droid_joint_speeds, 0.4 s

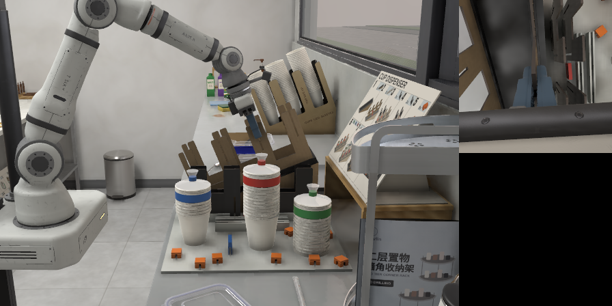R joints -23 19 99 -11 42 27, 613 201 243, 37 1 -93, 4 -100 0, 4. Torso joints 556. Camera 602 -1214 573, -5 96 -26, 100 5 -1

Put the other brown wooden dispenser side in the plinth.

[0.00, -0.01, 0.02, -0.01, -0.02, 0.01, 0.84, 0.000]
